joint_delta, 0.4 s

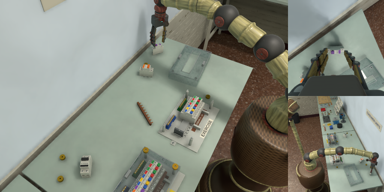R joints 28 61 7 36 0 76 15, 770 -398 98, 1 0 -100, -68 -73 0, 62. Torso joints 246. Base. Camera 421 829 975, 23 -63 -74, -94 -34 0

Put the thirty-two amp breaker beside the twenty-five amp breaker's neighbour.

R498507511505495476503471 B500500500
